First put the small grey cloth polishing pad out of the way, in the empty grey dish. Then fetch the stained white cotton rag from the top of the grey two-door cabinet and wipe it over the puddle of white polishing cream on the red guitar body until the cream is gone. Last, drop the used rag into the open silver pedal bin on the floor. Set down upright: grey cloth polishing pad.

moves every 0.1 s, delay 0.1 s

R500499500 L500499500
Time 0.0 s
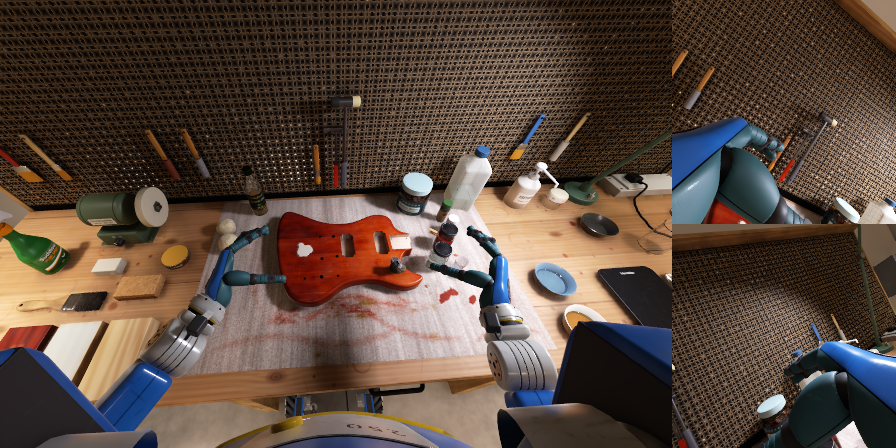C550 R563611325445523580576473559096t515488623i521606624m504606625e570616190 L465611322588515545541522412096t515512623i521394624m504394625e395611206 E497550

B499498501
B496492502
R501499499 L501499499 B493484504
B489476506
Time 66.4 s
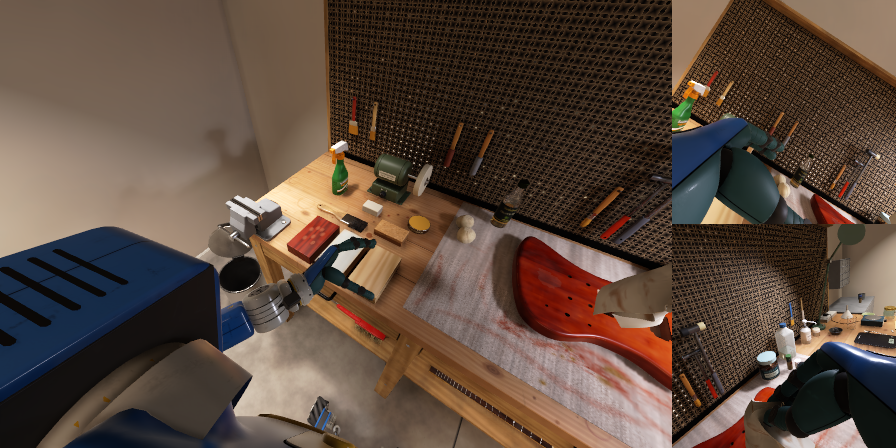C546 R633577296524564573595500468000t517536625i522551626m508552625e617599207 L516612326599515492489522403096t515512623i521394624m504394625e396613263 E529546

B503536507
B503540507
B503545508
B504549509
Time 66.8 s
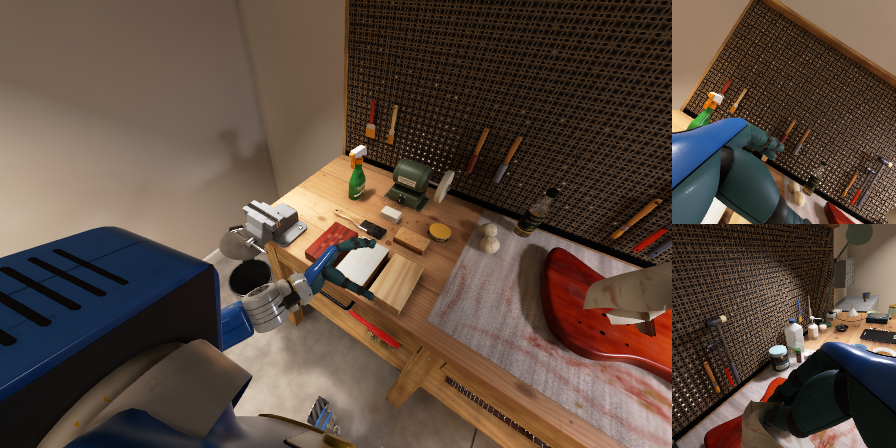C546 R633577296524564573595500468000t517536625i522551626m508552625e619599206 L517612326599515492489522403096t515512623i521394624m504394625e397612263 E529546

B504553510
B505556510
B505560511
B505563512
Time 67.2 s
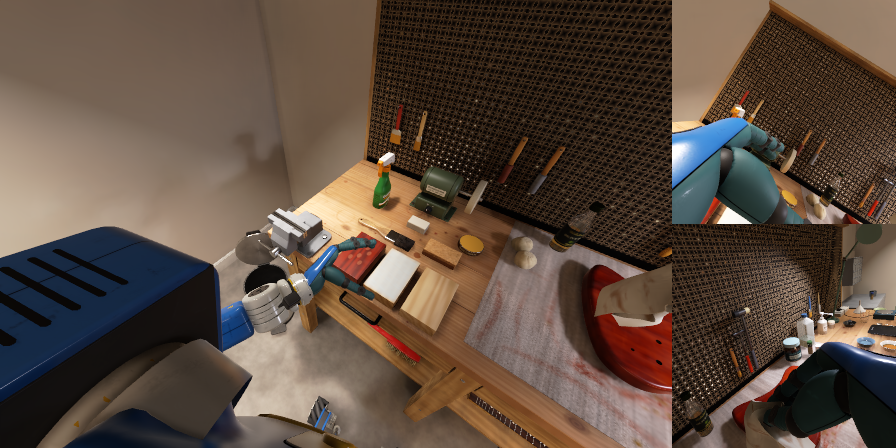C546 R633577296524564573595500468000t517536625i522551626m508551625e619599206 L517612326599515492489522403096t515512623i521394624m504394625e398613262 E529546

B504566512
B505568512
B505571513
B505572514
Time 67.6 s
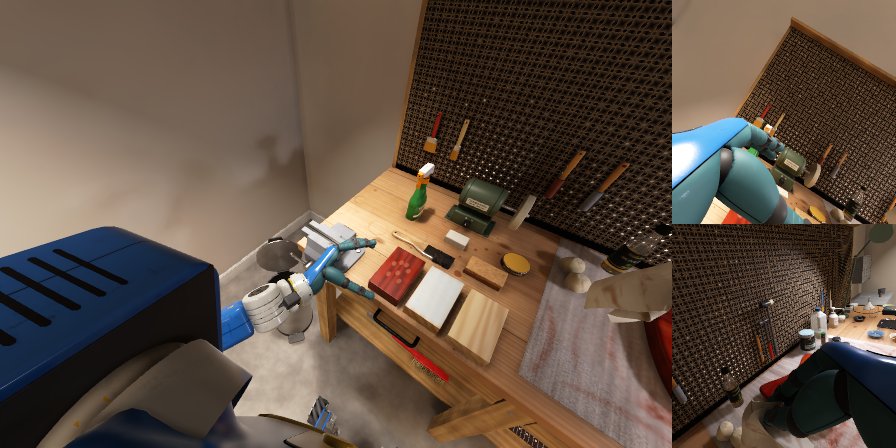C546 R633577296524564573595500468000t517536625i522551626m508551625e620599205 L517612326599515492489522403096t515512623i521394624m504394625e399613262 E529546

B505574514
B505576514
B506578514
B506578514
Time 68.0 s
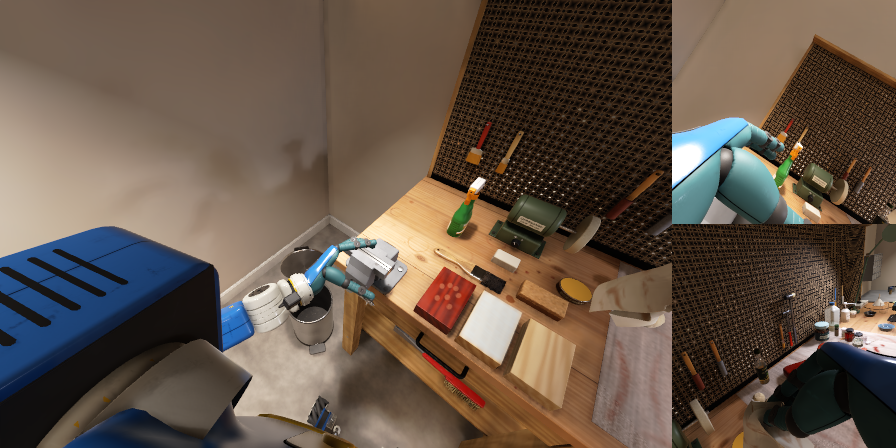C546 R633577296524564573595500468000t517536625i522551626m508551625e620599205 L517612325599515492489522403096t515512623i521394624m504394625e399613262 E529546

B506578514
B505579515
B505578515
B505578514
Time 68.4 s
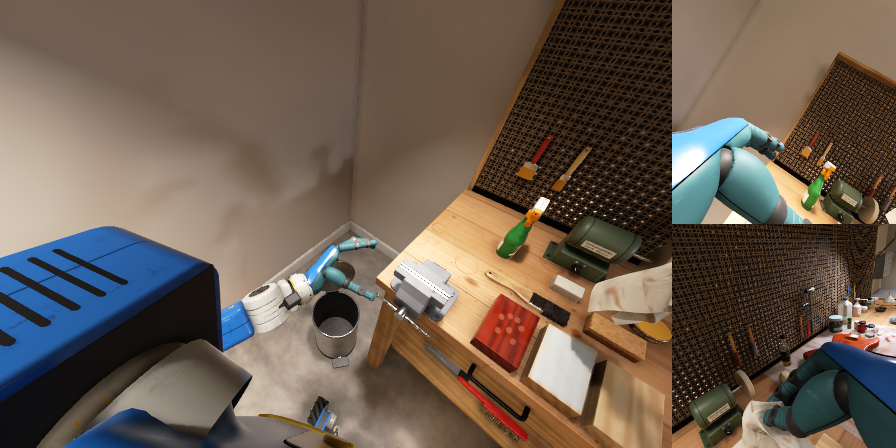C546 R634577296524564572595500468000t517536625i522551626m508551625e621599204 L517612325599515492489522403096t515512623i521394624m504394625e400613261 E529546

B506578514
B506577514
B505574514
B505574514
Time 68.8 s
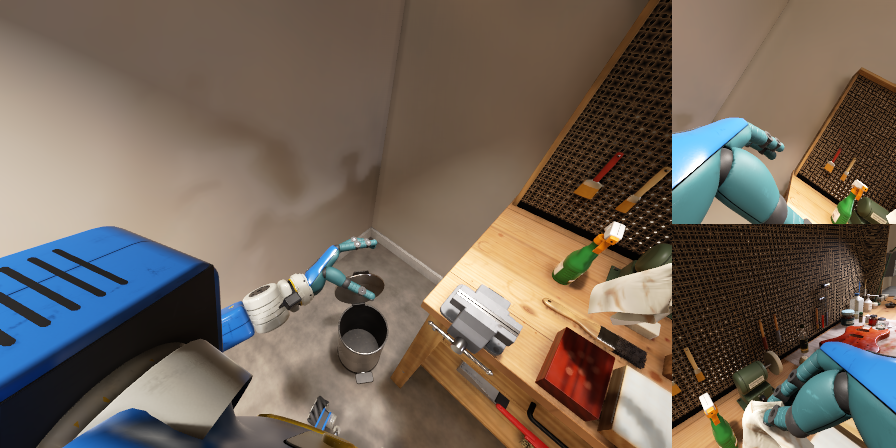C546 R634577296525564572595499468000t517536625i522551626m508551625e621599204 L517612325599515492489522403096t515512623i521394624m504394625e400613261 E529546

B505572513
B505569512
B505566512
B505564512
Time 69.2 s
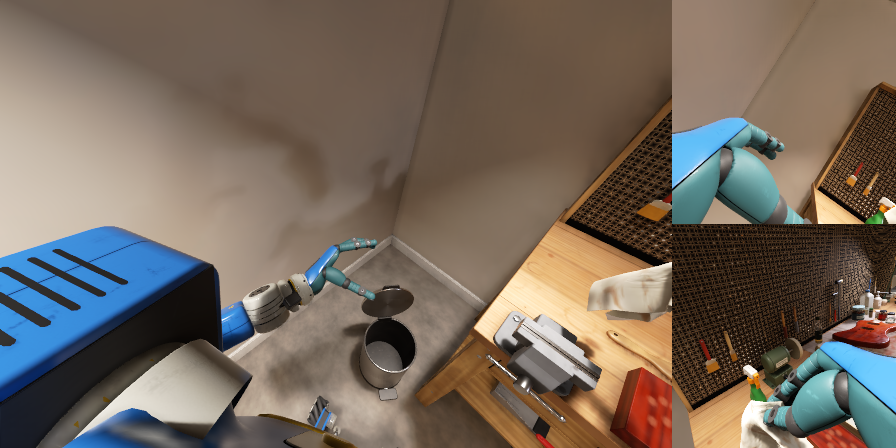C546 R634577296525564572595499468000t517536625i522551626m508551625e621599204 L517612325599515492489522403096t515512623i521394624m504394625e400613261 E529546

B504561511
B504556510
B504553510
B504549509
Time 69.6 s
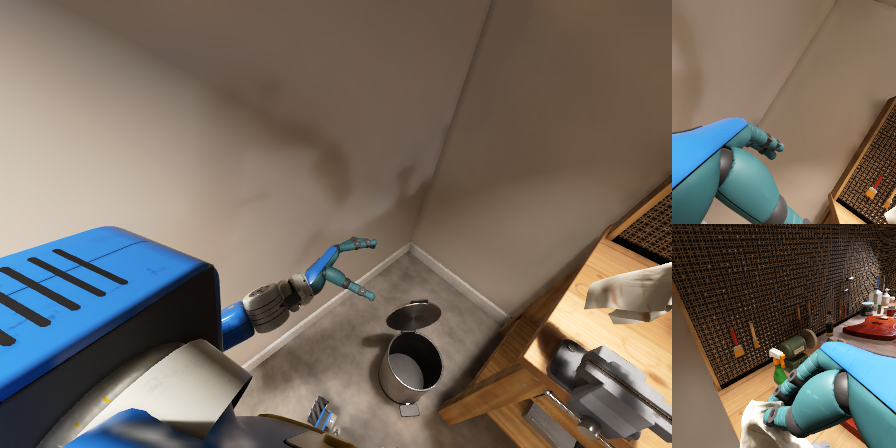C546 R634577296525564572595499468000t517536625i522551626m508551625e621599205 L517612325599515492489522403096t515512623i521394624m504394625e400613261 E529546

B503545509
B503540508
B503537507
B503533506
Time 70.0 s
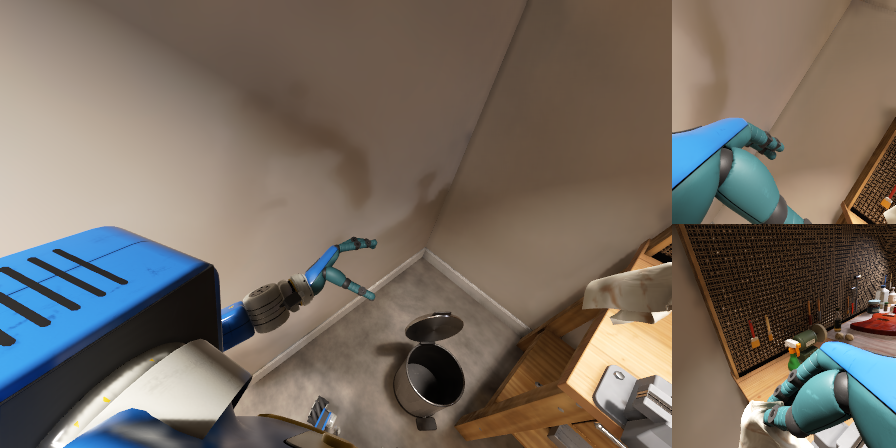C546 R634577295525564572595499468000t517536625i522551626m508551625e620599205 L518612325599515492489522403096t515512623i521394624m504394625e399613262 E529546

B502527505
B501522504
B501518503
B501513502
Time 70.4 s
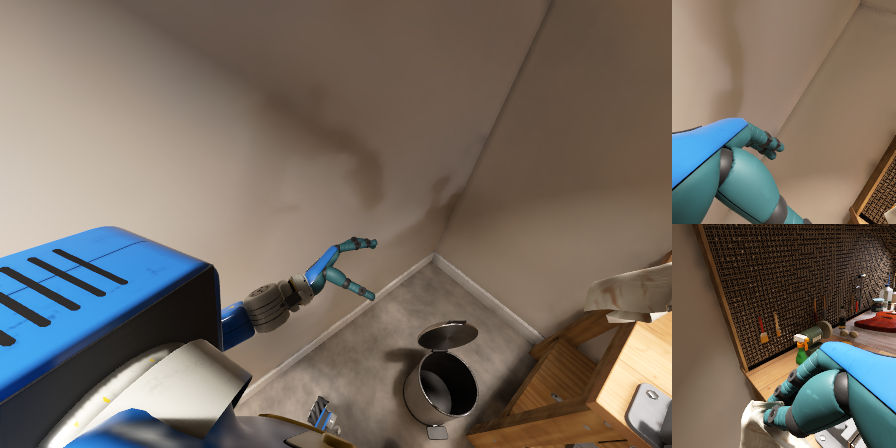C546 R634577295525564572595499468000t517536625i522551626m508551625e620599205 L518612325599514492489522403096t515512623i521394624m504394625e399613262 E529546

B501508501
hold
hold
hold
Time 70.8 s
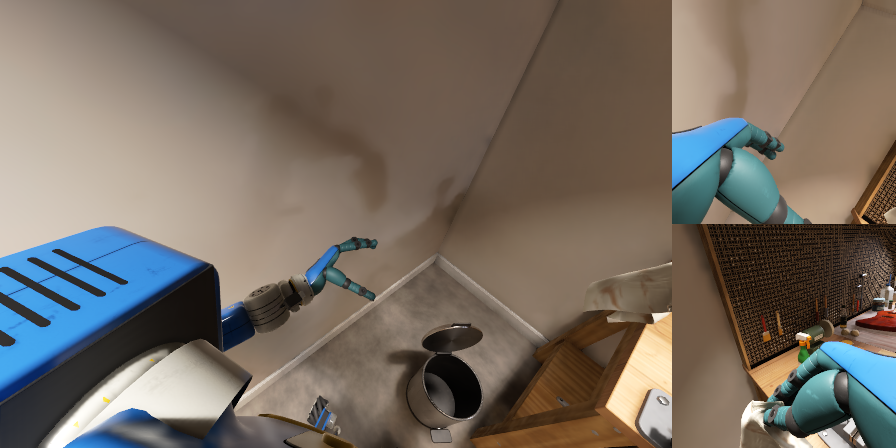C546 R634577295525564572595499468000t517536625i522551626m507551625e619599206 L518612325599515492489522403096t515512623i521394624m504394625e398613263 E529546

hold
hold
hold
hold
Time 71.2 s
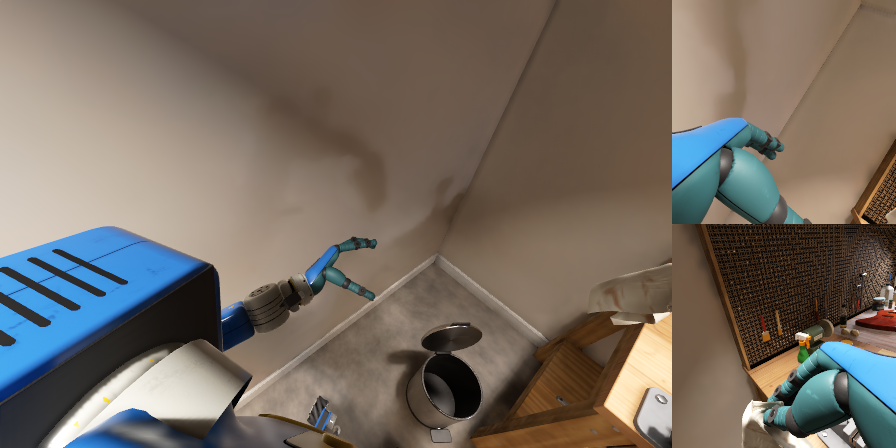C546 R634577296524564573595500468000t517536625i522551626m508551625e617599207 L517612325599515492489522403096t515512623i521394624m504394625e396613263 E529546

hold
hold
hold
hold
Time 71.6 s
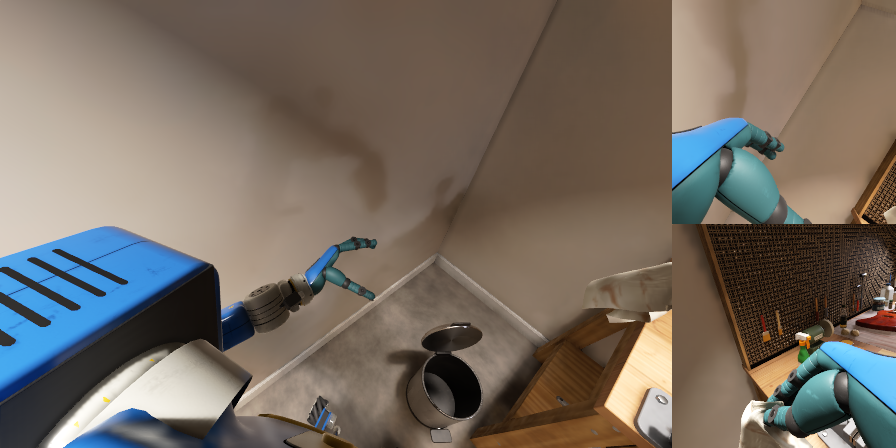C546 R634577296525564573595500468000t517536625i522551626m507551625e618599207 L517612325599515492489522403096t515512623i521394624m504394625e397613263 E529546

hold
hold
hold
hold
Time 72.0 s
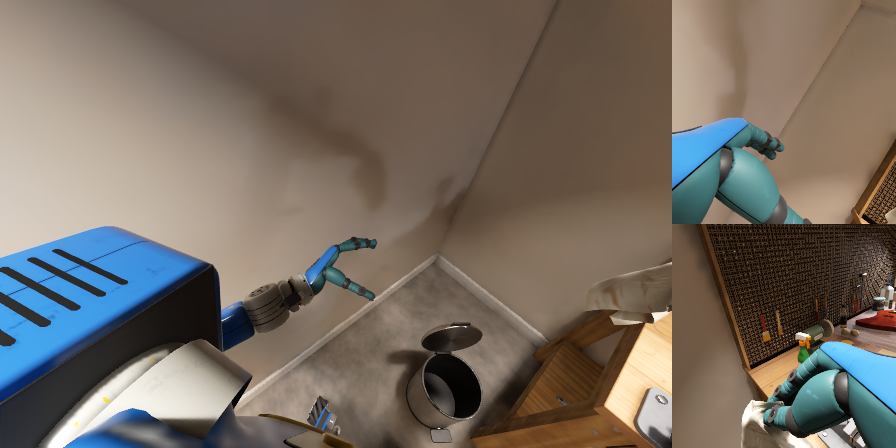C546 R634577296524564573595500468000t517536625i522551626m507551625e618599207 L517612325599515492489522403096t515512623i521394624m504394625e397613263 E529546

hold
hold
R499500499 L499500499
R499503499e500505500 L499503499e500505500
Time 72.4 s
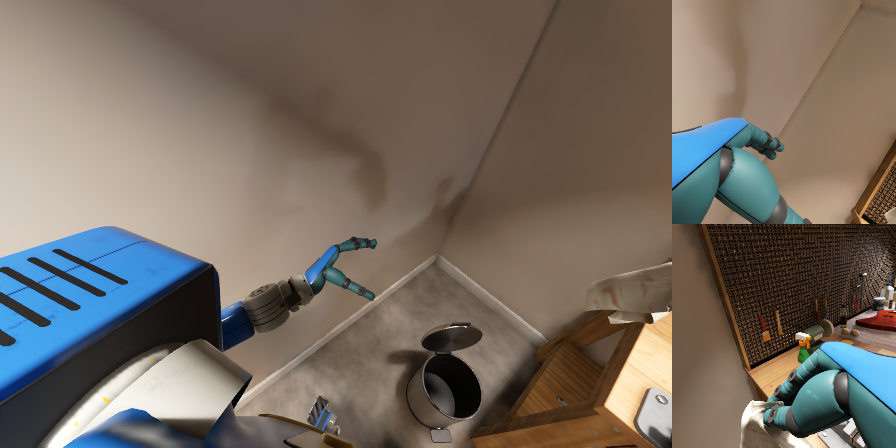C546 R634577296525564573595500468000t517536625i522551626m508551625e618599207 L517612325599515492489522403096t515512623i521394624m504394625e397613263 E529546

R499509499e500511500 L499509499e500511501
R499516499e500517501 L499516499e500518501
R499521499e500522500 L500521499e500522500
R500526499e499525498 L500527499e502525498
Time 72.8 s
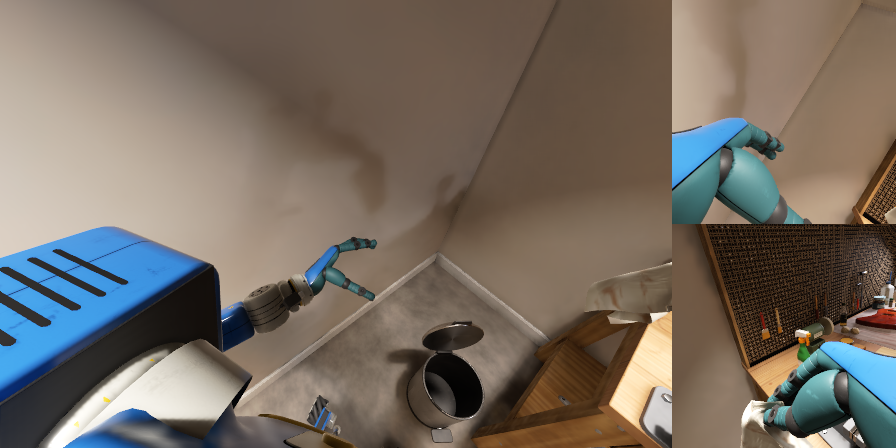C546 R634577296524564573595500468000t517536625i522551626m508551625e618598207 L517612325599515492489522403096t515512623i521394624m504394625e397612263 E529546

R500527499e498526497 L500528499e502526498
R499525499e499525499 L499525499e501524499
R499522499e500524500 L499522499e500524500
R499521499e500523501 L499521500e500523501
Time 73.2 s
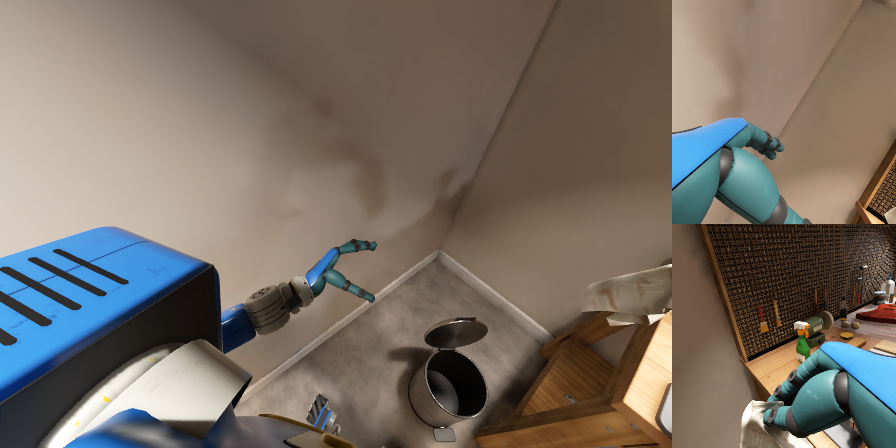C546 R634579296524564572595500468000t517536625i522551626m507551625e617598206 L517614325599515492489522403096t515512623i521394624m504394625e397612262 E529546

R499522499e500523500 L499523500e500523500
R499521499e500523501 L499521500e500523501
R499521499e500523501 L499521499e500523501
R499521499e500523501 L499521499e500523501
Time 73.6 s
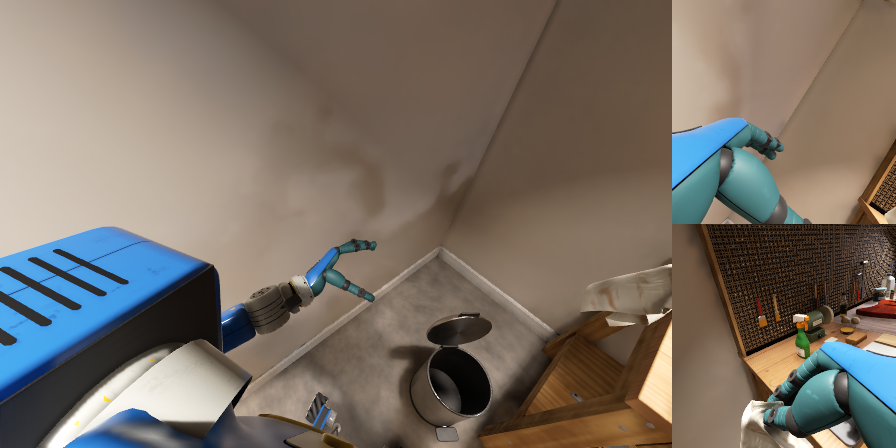C546 R634579296525564572595500468000t517536625i522551626m507551625e617598206 L517613325599515492489522403096t515512623i521394624m504394625e397612262 E529546

R499522499e500523500 L499522499e500523500
R499522499e500523500 L499523499e500524500
R499522499e500523500 L500523499e500524500
R499520499e501522501 L500521499e500523501
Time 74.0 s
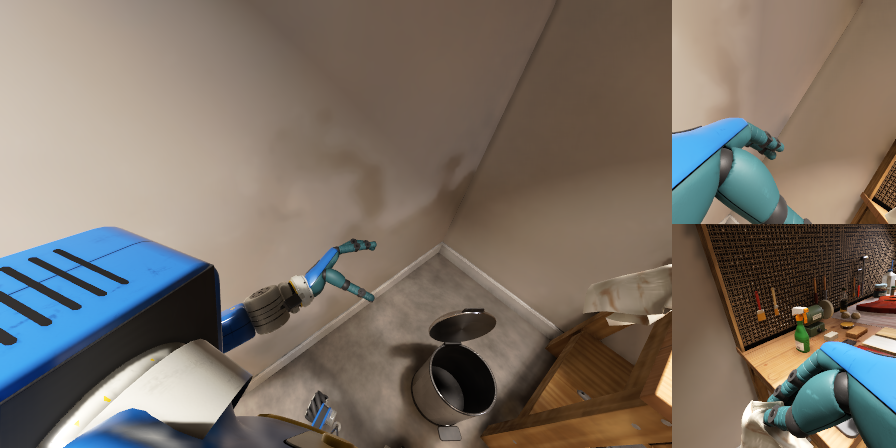C546 R634579296524564572595500468000t517536625i522551626m508551625e617598206 L517614325599515492489522403096t515512623i521394624m504394625e397612262 E529546

R499521499e500523501 L500521499e500523501
R499521499e500523501 L499522499e500523501
R499521499e500523501 L499522499e500523501
R500518499e502521502 L499518499e499522502
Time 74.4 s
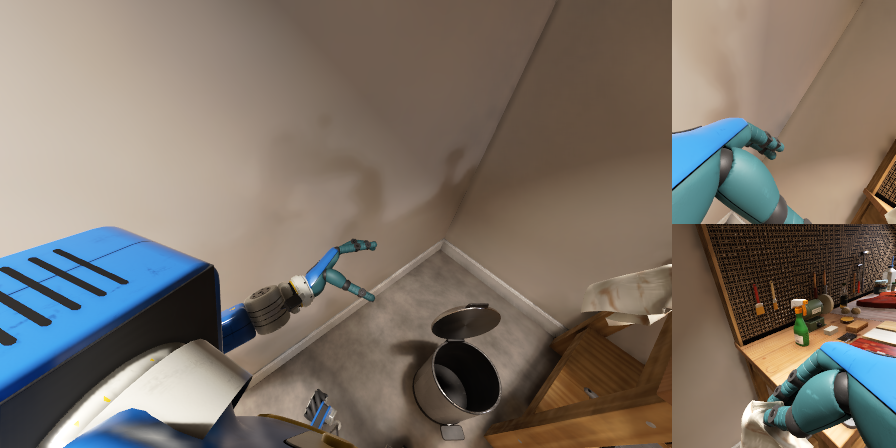C546 R634579296524564572595500468000t517536625i522551626m507551625e617598206 L517614325599515492489522403096t515512623i521394624m504394625e397612262 E529546

R500513499e503517504 L499513499e498519504
R499506500
L499501500
R499499499
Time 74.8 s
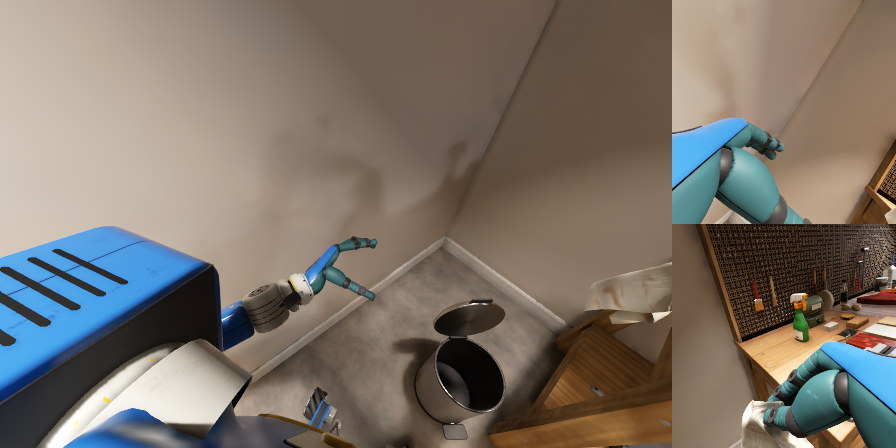C546 R634577296525564573595499468000t517536625i522551626m508551625e618598207 L517611325599515492489522403096t515512623i521394624m504394625e396613263 E529546

hold
hold
hold
hold
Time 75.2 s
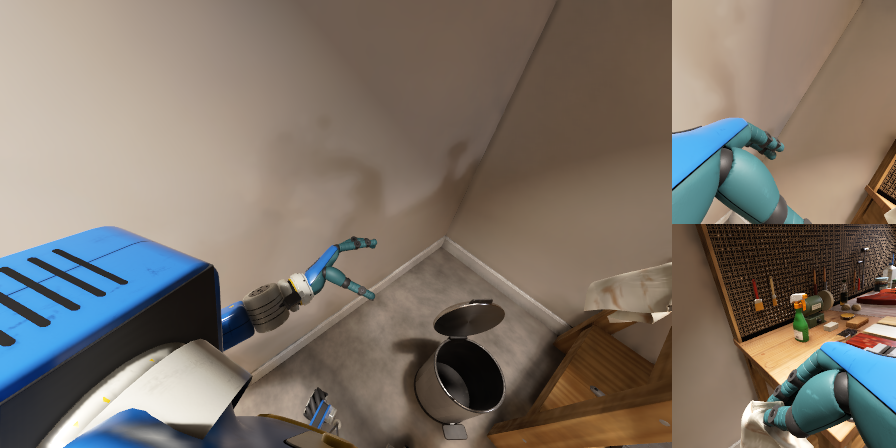C546 R634577296525564573595500468000t517536625i522551626m507551625e618598207 L517612325599515492489522403096t515512623i521394624m504394625e397613264 E529546

hold
R495503500500499500500
R490509502500498500500
R482519506500496500500
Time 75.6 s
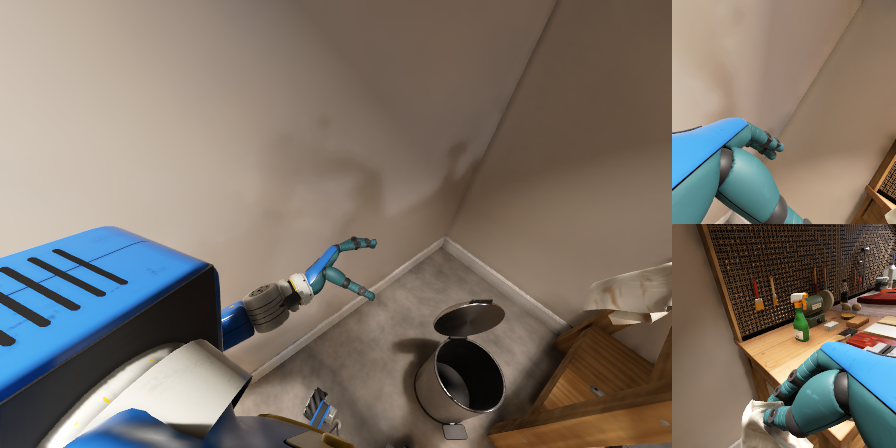C546 R633578296524564573595500469000t517536625i522551626m507551625e618599207 L517612325599515492489522403096t515512623i521394624m504394625e396613263 E529546

R476528508500495500500
R472538510500494500500
R472545509500494500500e484518485
R477550508500494501500e483517479
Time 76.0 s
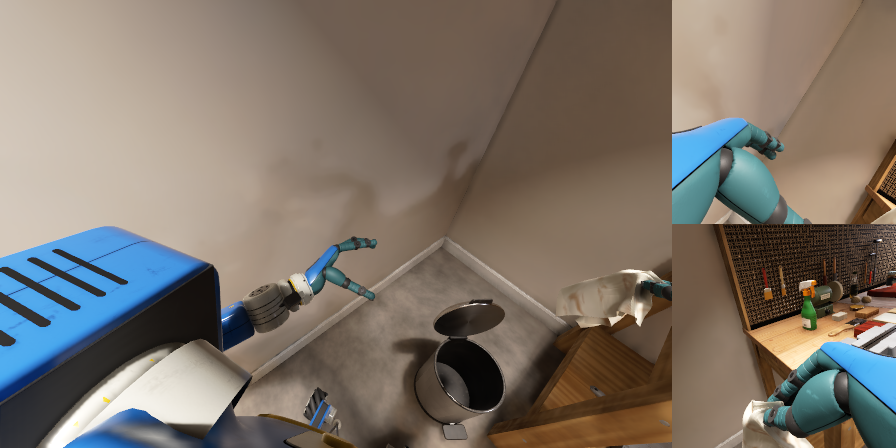C546 R624590299519565574597499475000t517536625i522551626m507551625e613604205 L517612325599515492489522403096t515512623i521394624m504394625e397613263 E529546

R483553505500495501500e483515477
R490556503e483514478
R494557502499499500500e483513480
R497557501e484511484
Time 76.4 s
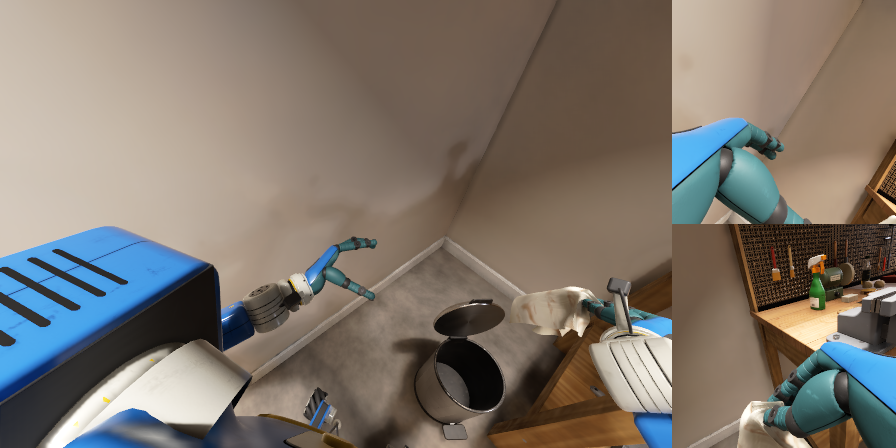C546 R618611302515565575598500480000t517536625i522551626m507551625e607610197 L517612325599515492489522403096t515512623i521394624m504394625e397612263 E529546

R499557501498500500500e484510486
R501557500e485509488
R502555500499500501500e486509491
R502556499499500501500e487509493
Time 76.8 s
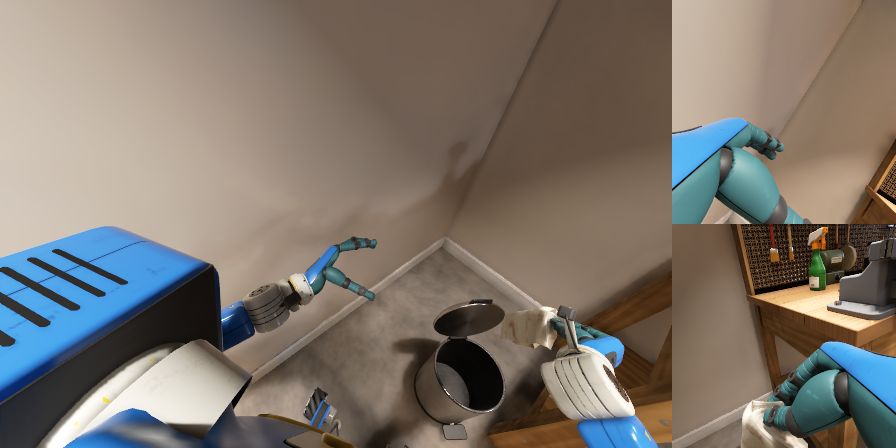C546 R618634302515567573598500480000t517536625i522551626m507551625e601615192 L517612325599515492489522403096t515512623i521394624m504394625e397613263 E529546

R502556499e487510496
R502557499499500500500e486510500
R502557499499500500500e486510503
R501557499498500500500e487510506
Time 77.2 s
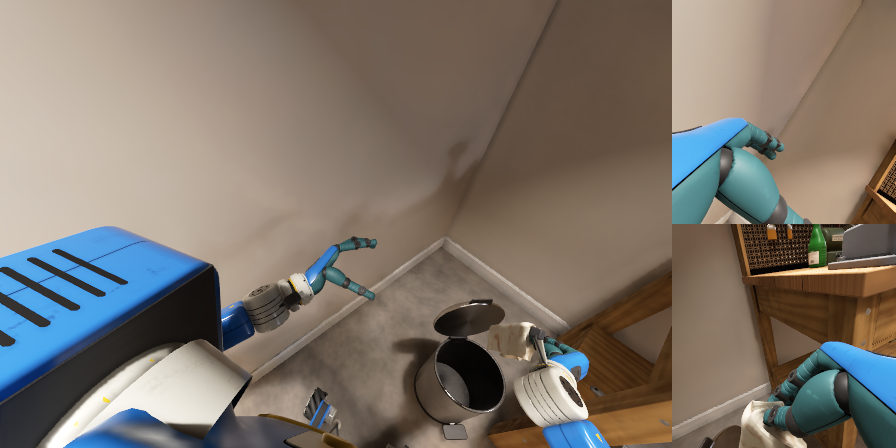C546 R619656303514568572598500480000t517536625i522551626m507551625e596618190 L517612325599515492489522403096t515512623i521394624m504394625e397613264 E529546

R501555500e487510509
R501556500e487511512
R502556500499500501500
R502557499
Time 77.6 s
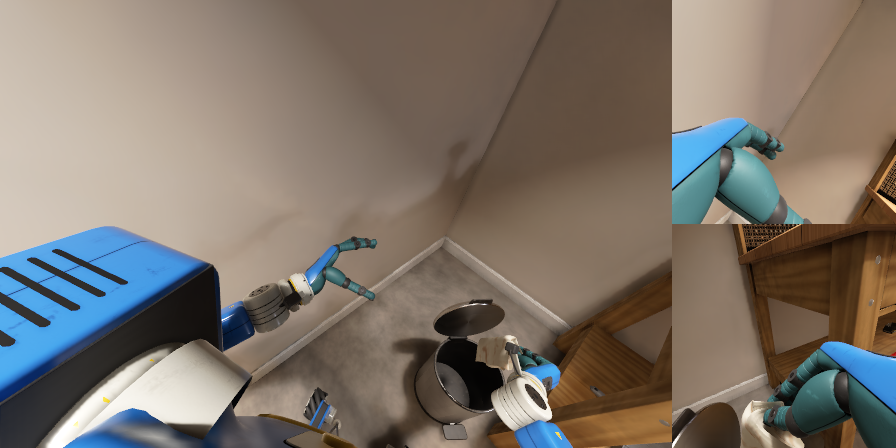C546 R619679303515569571598500480000t517536625i522551626m507551625e590622194 L517612325599515492489522403096t515512623i521394624m504394625e397613263 E529546

R502555500498500500500
R502552500
R502546500e481510523
R501533499499500500500e480509518
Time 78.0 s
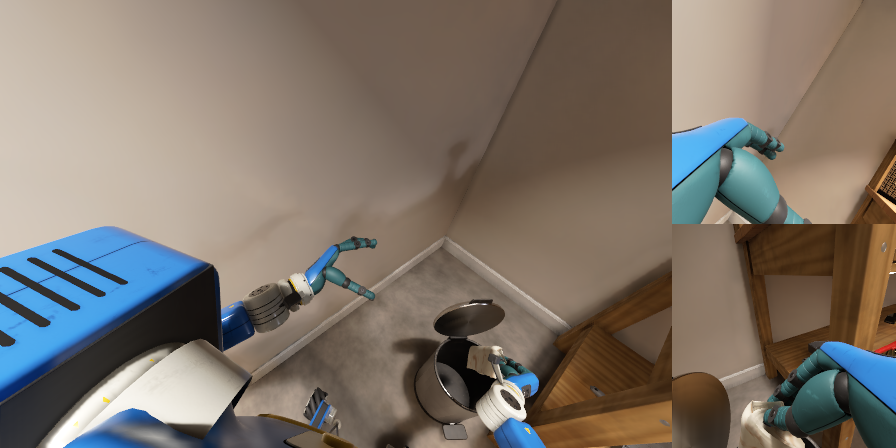C546 R620700303514570570598500480000t517536625i522551626m507551625e584627201 L517612325599515492489522403096t515512623i521394624m504394625e397613264 E529546

R500522498e481507512
R500510499e488504506
Re495502502
hold
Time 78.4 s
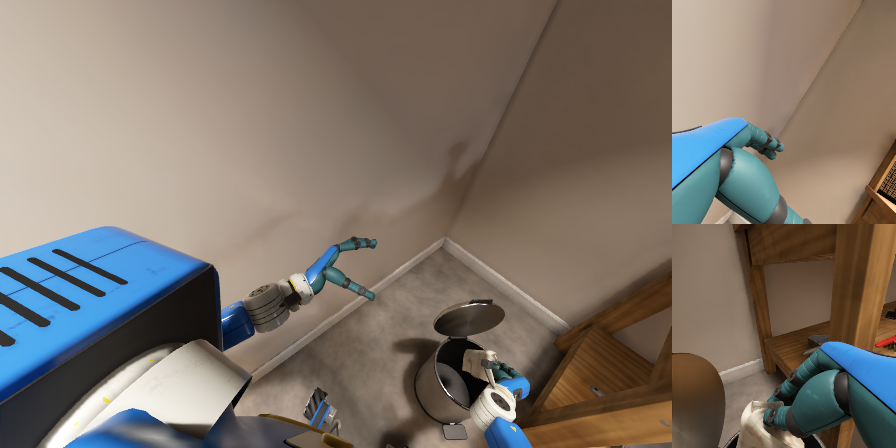C546 R621709303514571569598500480000t517536625i522551626m507551625e577630207 L517612325599515492489522403096t515512623i521394624m504394625e397613263 E529546

hold
hold
hold
hold
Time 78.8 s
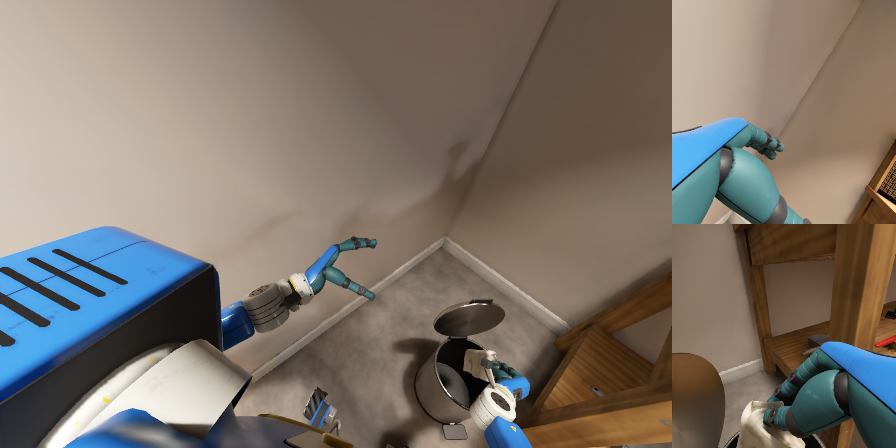C546 R621709303514571569598500480000t517536625i522551626m507551625e577630207 L517612325599515492489522403096t515512623i521394624m504394625e397613263 E529546

hold
hold
hold
hold
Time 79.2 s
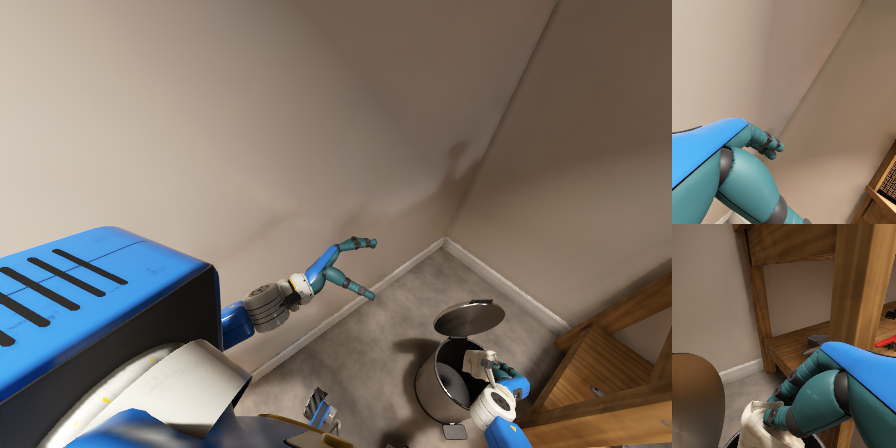C546 R621709303514571569598500480000t517536625i522551626m507551625e577630207 L517612325599515492489522403096t515512623i521394624m504394625e397613263 E529546

hold
hold
hold
hold
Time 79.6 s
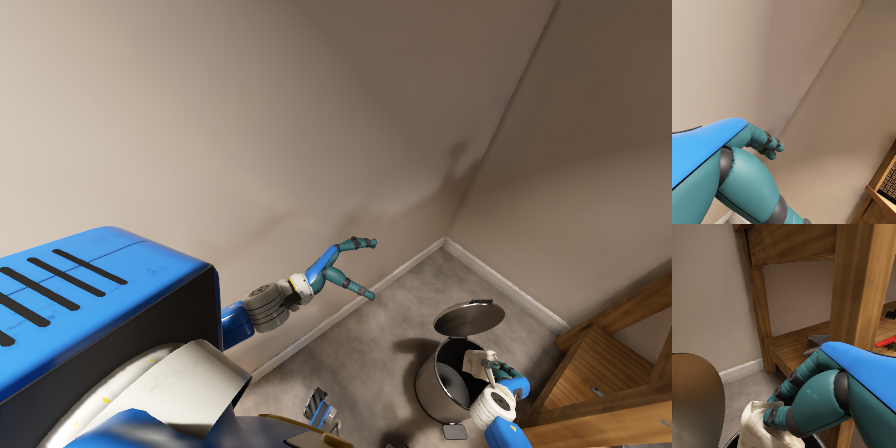C546 R621709303514571569598500480000t517536625i522551626m507551625e577630207 L517612325599515492489522403096t515512623i521394624m504394625e397613263 E529546

hold
hold
hold
hold
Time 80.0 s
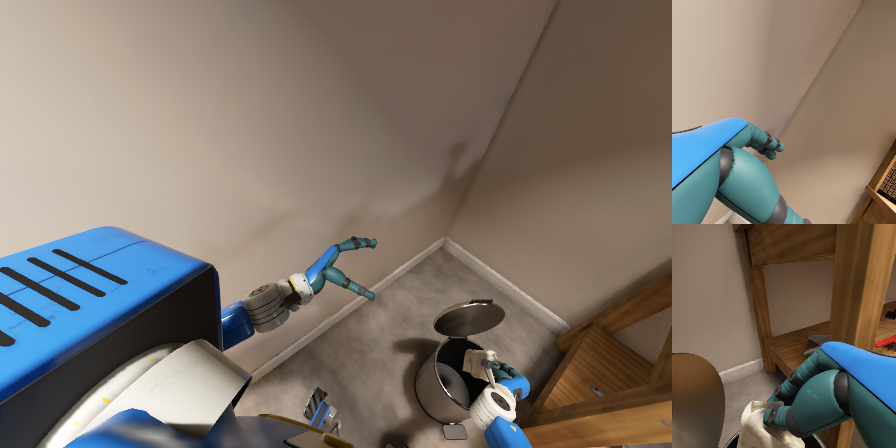C546 R621709303514571569598500480000t517536625i522551626m507551625e577630207 L517612325599515492489522403096t515512623i521394624m504394625e397613263 E529546

Rt502530486i498482491m497492495
Rt500508496i499504500m497507500
Rt499484500i500522501m498518501
Rt499477500i501525501m500523501
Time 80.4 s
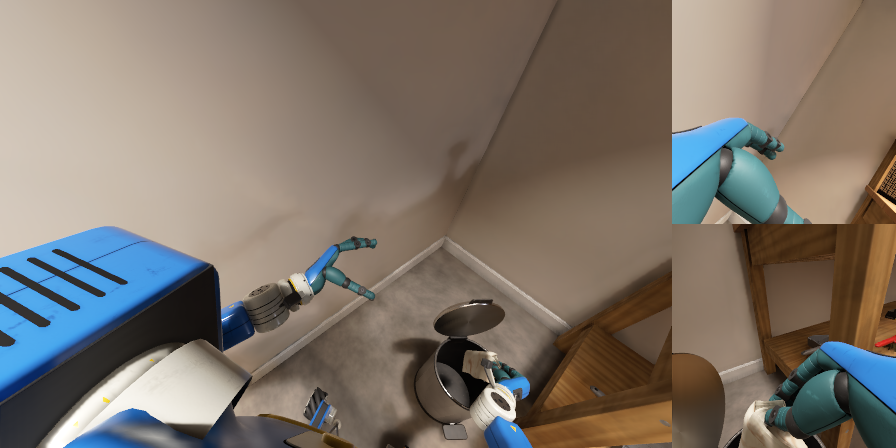C546 R621709303514571569598500480002t516537624i520554626m504555625e577630207 L517612325599515492489522403096t515512623i521394624m504394625e397613263 E529546

Rt499476500i500520499m500518500
Rt500488499i500512498m500513499
Ri500505499
hold
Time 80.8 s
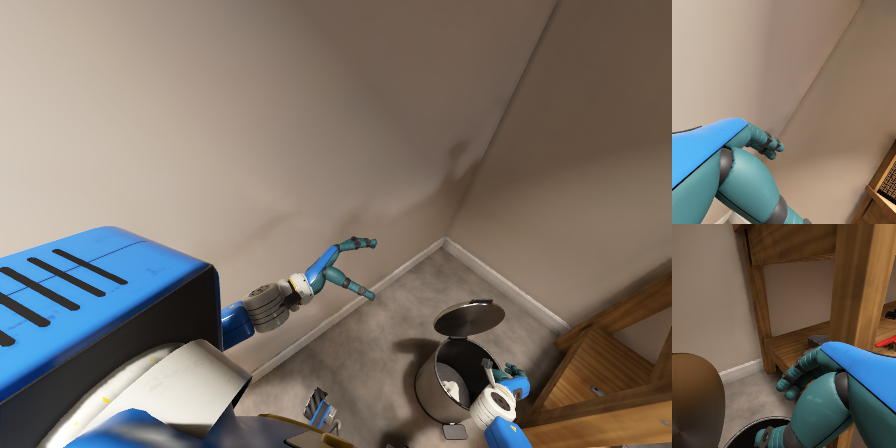C546 R621709303514571569598500480048t515514624i521578625m504578625e577630207 L517612325599515492489522403096t515512623i521394624m504394625e397613263 E529546

Rm500501500
hold
hold
hold
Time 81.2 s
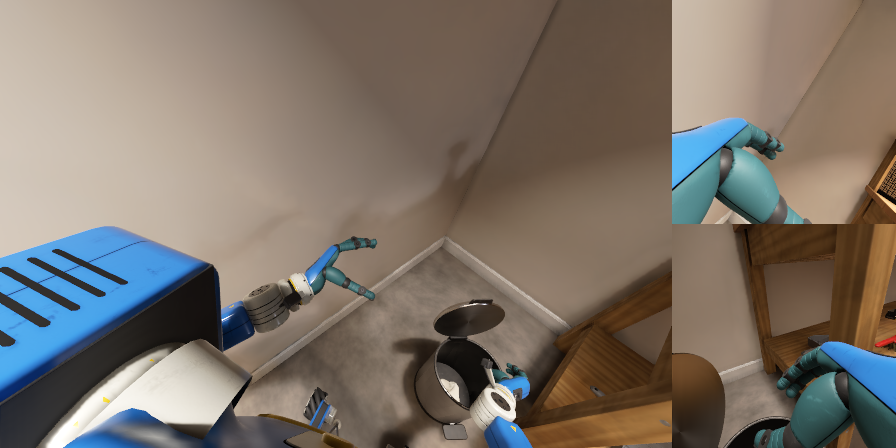C546 R621709303514571569598500480051t515514624i521579625m504580625e577630207 L517612325599515492489522403096t515512623i521394624m504394625e397613263 E529546

hold
hold
hold
R498494498t500498500i500503500m500502500
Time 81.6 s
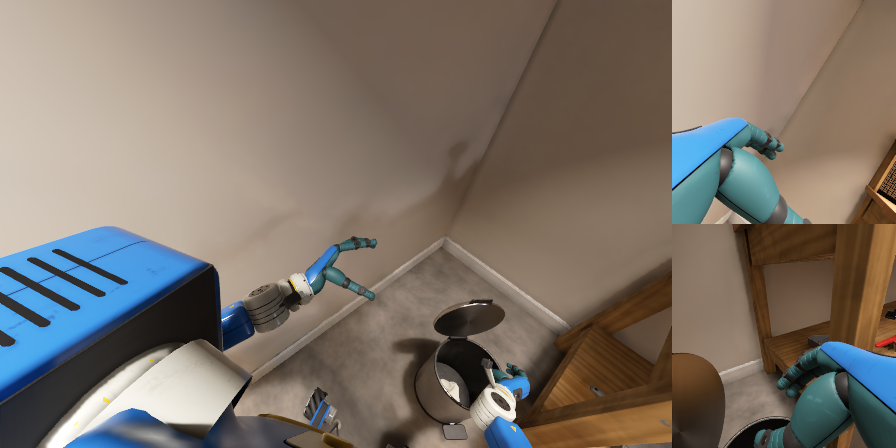C546 R621709303514571569598500480051t515514624i521579625m504580625e577630207 L517612325599515492489522403096t515512623i521394624m504394625e397613263 E529546

R495487497t500486500i500515500m500514500
R490475495t500481500i500520500m500519500
R486465494t500484500
R482456493m500508500
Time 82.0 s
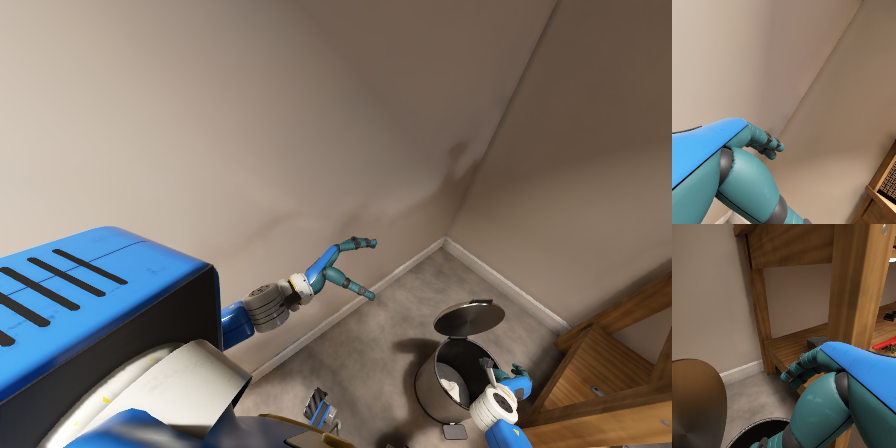C546 R618703302514571569598500480081t515499624i521596626m504595625e577630203 L517612325599515492489522403096t515512623i521394624m504394625e397613263 E529546

R479451493i500501500e500495471
R479449492e501495473
R479450492e500495477
R480453493e498496481
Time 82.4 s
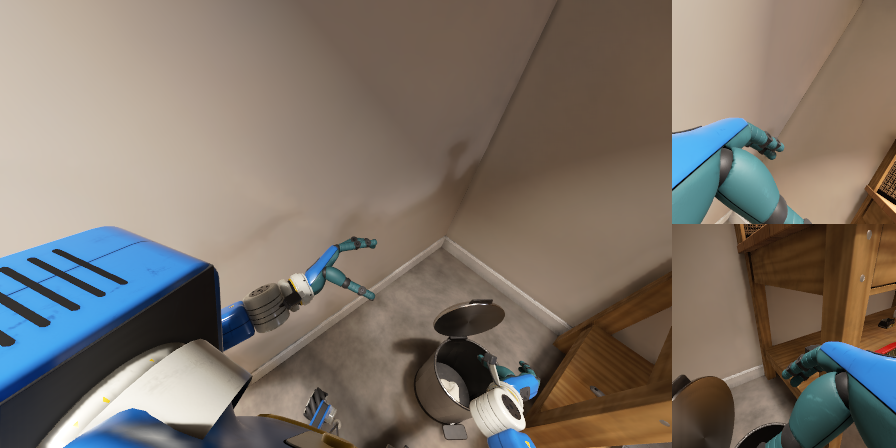C546 R610684299514571569598500480090t515494624i521599626m504599625e576628192 L517612325599515492489522403096t515512623i521394624m504394625e397613264 E529546

R482458494
R487469495 L500499499
R492479496
R496490498
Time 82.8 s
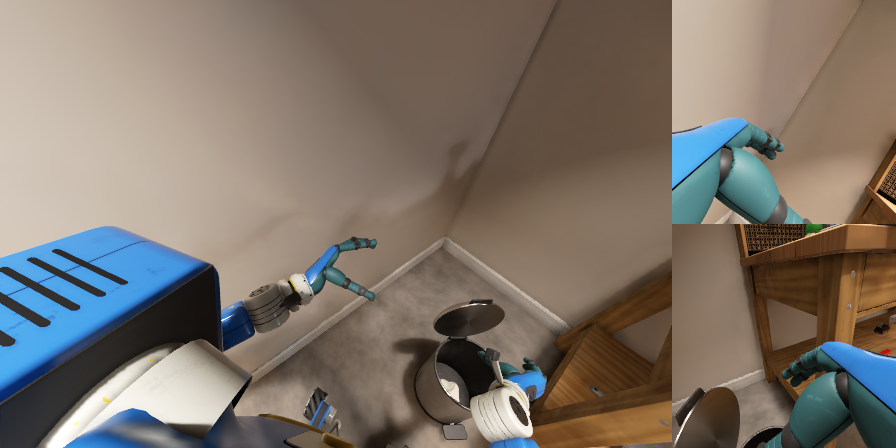C546 R604670297514571569598500480090t515494624i521599626m504599625e575627186 L517612325599515492489522403096t515512623i521394624m504394625e397613263 E529546

hold
hold
hold
hold
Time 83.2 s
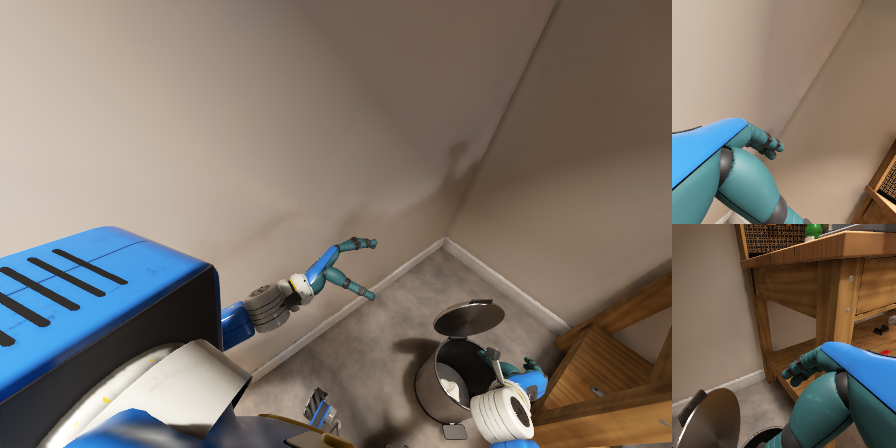C546 R604669297514571569598500480090t515494624i521599626m504599625e575627186 L517612325599515492489522403096t515512623i521394624m504394625e397613263 E529546

hold
hold
R500499500
hold
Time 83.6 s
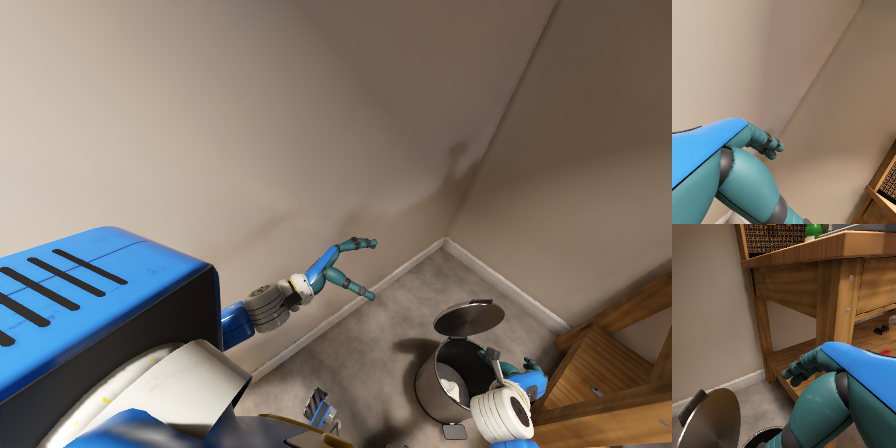C546 R604669297514571569598500480090t515494624i521599626m504599625e575627186 L517612325599515492489522403096t515512623i521394624m504394625e397613263 E529546

hold
hold
hold
hold
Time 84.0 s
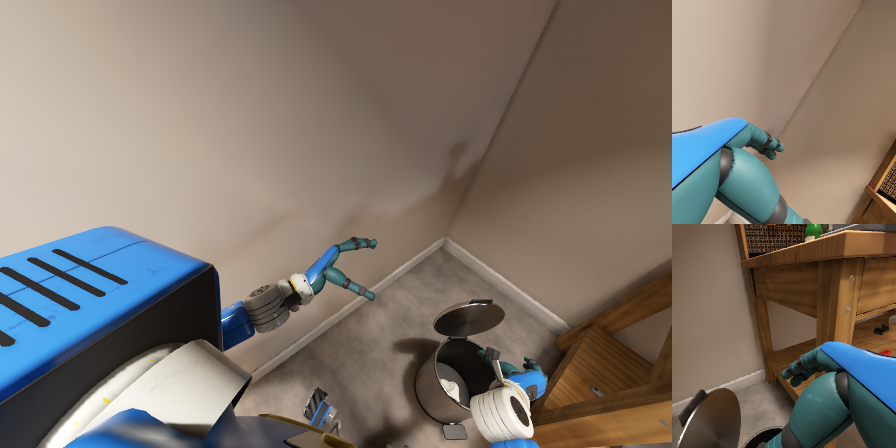C546 R604669297514571569598500480090t515494624i521599626m504599625e575627186 L517612325599515492489522403096t515512623i521394624m504394625e397613263 E529546

hold
hold
hold
hold
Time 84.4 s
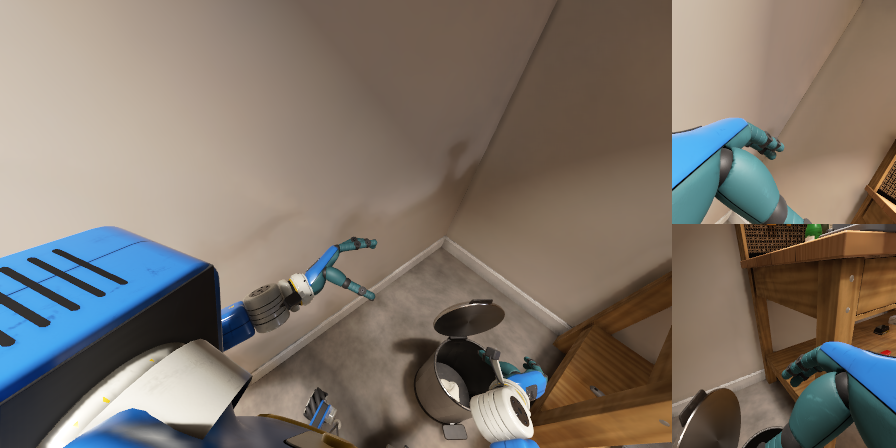C546 R604669297514571569598500480090t515494624i521599626m504599625e575627186 L517612325599515492489522403096t515512623i521394624m504394625e397613263 E529546

hold
hold
hold
hold
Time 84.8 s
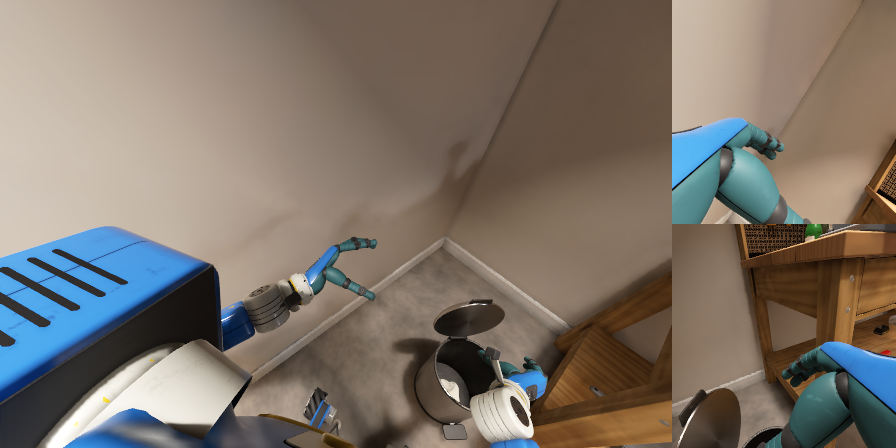C546 R604669297514571569598500480090t515494624i521599626m504599625e575627186 L517612325599515492489522403096t515512623i521394624m504394625e397613263 E529546

hold
hold
hold
hold
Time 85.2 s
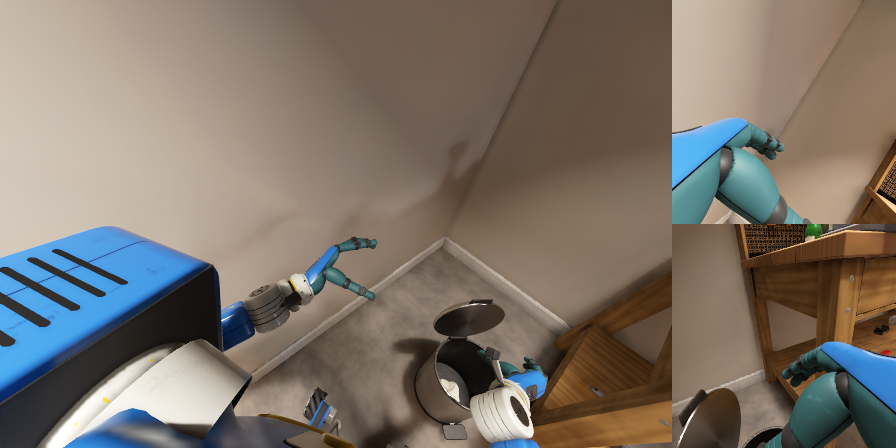C546 R604669297514571569598500480090t515494624i521599626m504599625e575627186 L517612325599515492489522403096t515512623i521394624m504394625e397613263 E529546

done
